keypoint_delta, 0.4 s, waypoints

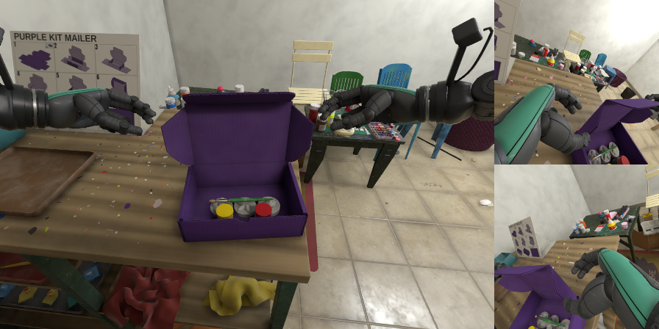R 164 213 400, -89 45 -10, -9 6 99, 42, tips 15 18 124, 24 75 125, 7 75 126, -10 40 66, -21 39 59. L -197 215 383, 89 46 -6, -3 -6 -100, 42, tips 15 -18 125, 24 -76 126, 7 -75 125, -10 -40 66, -21 -39 59. Base. Head -2 26. Camera 1206, 0 64 77, 100 -1 0

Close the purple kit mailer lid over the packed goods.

R489497562542499432500503430t500500500m500500500r500500500l500500500 L507497562462500430504504431t500501500i500500500r500501500l501501499 B500500500
